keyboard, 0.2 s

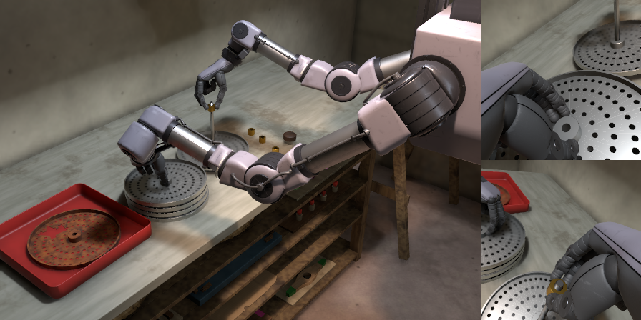R -89 695 1437, 0 95 -32, -100 -1 -1, 14, tips 15 31 124, 22 60 125, 5 59 125, -12 43 56, -28 40 51. L -208 800 1215, 26 96 12, 32 3 -95, 29, tips 15 -24 124, 22 -67 126, 5 -69 125, -11 -40 66, -27 -38 59. Base. Camera 866, 0 52 85, 100 1 0

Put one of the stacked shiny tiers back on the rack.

R> f36 x13 L> x3 thumb 0 10 0 index -1 2 0 middle 0 -1 0
